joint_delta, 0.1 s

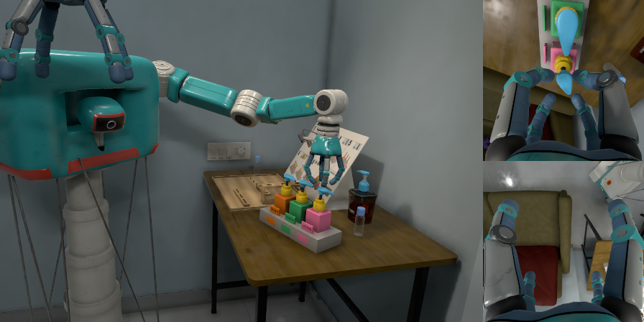R joints 111 63 -83 71 -68 106 123, 513 -319 1216, 0 0 -100, 0 100 0, 126, tips 0 -73 123, 72 0 123, 0 72 123, -72 0 123. L joints 66 33 -29 48 -129 103 131, 612 325 936, 0 -1 -100, -44 90 0, 35, tips 0 24 123, 24 0 123, 0 -24 123, -25 0 123. Torso joints 459. Base. Camera 895 -562 1222, -51 82 -26, 84 53 3

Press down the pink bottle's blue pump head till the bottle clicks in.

L493494507495489494580500t500500500i501500500m500499500r499500500 B500500500
